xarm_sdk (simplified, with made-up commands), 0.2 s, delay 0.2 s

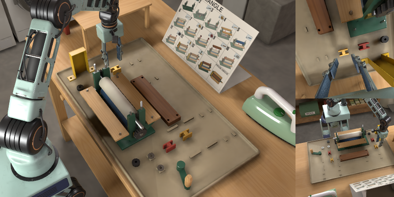R 511 338 78, 0 0 -100, -100 0 0, 52. Base. Camera -9 -695 1112, 37 55 -75, 83 -56 0
arm.set_servo_cartesian([510.5, 337.5, 78.1, -179.9, 0.1, -90.3])
arm.set_gripper_position(322)
base.move(0.0, 0.0, 0.0)

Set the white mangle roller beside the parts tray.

arm.set_servo_cartesian([507.2, 332.5, 173.0, -179.8, 0.1, -90.3])
arm.set_gripper_position(395)
base.move(-0.1, 0.1, 0.0)
